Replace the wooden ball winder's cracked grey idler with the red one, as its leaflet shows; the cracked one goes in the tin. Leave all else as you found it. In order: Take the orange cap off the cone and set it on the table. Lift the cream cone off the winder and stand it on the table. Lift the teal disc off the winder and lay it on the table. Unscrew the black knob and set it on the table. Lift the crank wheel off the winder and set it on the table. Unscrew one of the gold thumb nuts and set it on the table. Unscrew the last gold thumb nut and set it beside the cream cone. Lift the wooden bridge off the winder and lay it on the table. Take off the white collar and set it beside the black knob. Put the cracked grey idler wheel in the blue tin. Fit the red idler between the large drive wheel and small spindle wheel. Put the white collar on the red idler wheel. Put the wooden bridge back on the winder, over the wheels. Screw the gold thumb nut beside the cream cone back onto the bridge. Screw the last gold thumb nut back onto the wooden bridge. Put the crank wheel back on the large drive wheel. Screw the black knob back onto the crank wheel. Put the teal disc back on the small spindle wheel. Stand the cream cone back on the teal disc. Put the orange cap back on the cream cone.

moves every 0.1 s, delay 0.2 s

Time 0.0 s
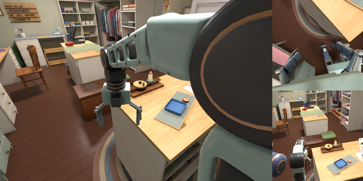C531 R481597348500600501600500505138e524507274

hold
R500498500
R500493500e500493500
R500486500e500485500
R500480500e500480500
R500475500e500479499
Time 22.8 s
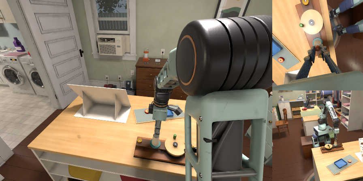C531 R526629366500600500484500401021e525512293

R500492500
R500495500
R500498500
hold
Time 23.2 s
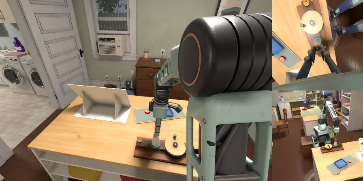C531 R526626367500600501484501401021e526511291

hold
R502500509500503500500
R504501520500507500500
R506509532499512500500
R507518541500515500500
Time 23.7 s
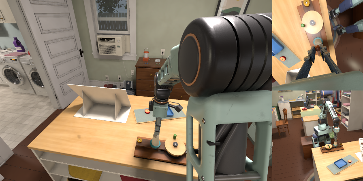C531 R526626368500600501482501402021e525512292

R507527544501516500500
R508532542501516500500
R508536539501514500500
R507538537502513500500
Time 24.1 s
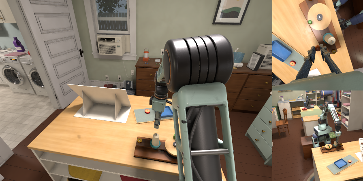C531 R529633384500600499462499408021e523520309

R506540533502512499500
R505541529502511499500
R504535521502508500500
R503527513501505500500
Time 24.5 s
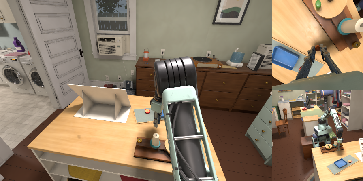C531 R532649401500600499444499417021e521536326

R501516505501502500500
R500510501
R499505500
R499504500
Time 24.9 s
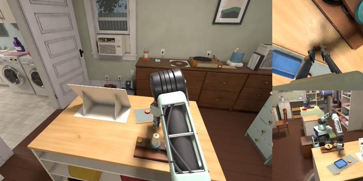C531 R533662407500600500437500422021e521545334

R500503500
R500502500500500500519
hold
hold
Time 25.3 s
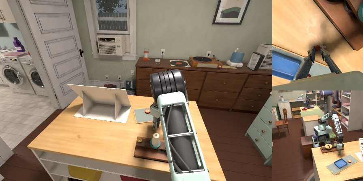C531 R533664407500600500437500422021e521546334

hold
hold
hold
R500483500
R500465499500500500516
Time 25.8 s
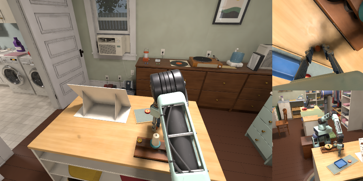C531 R533664407500600500437500422040e521546335

R498453492500497500500
R497450483500493500500
R495453472499490500500
R493457463499486500500
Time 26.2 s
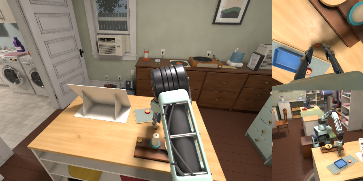C531 R532651406500600501439501421048e521539329

R492465457499484500500
R491469451499482500500
R490476449499481500500
R490483450499481500500
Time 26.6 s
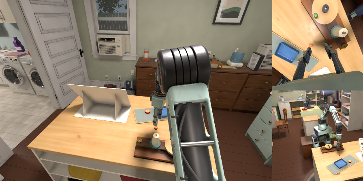C531 R529631388500600501458501409056e522519306

R493495460498485500500
R495505472498490500500
R497510487498495500500
R499508497
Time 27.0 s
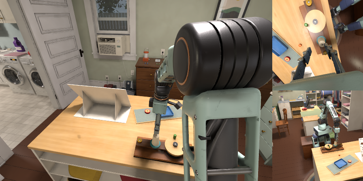C531 R526625370500600502480502402056e524512293

R500507499
R501504500
R501502500
hold
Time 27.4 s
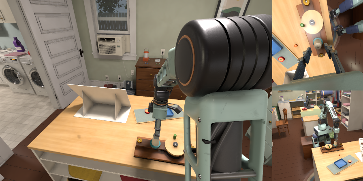C531 R525629366500600500484500401056e524512292

hold
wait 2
R499505500
R498512499
R499520499
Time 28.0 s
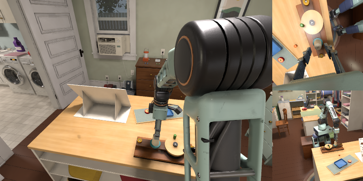C531 R526629367500600500484500401056e524512293

R500524499
R500519500
R500511500
R500505500
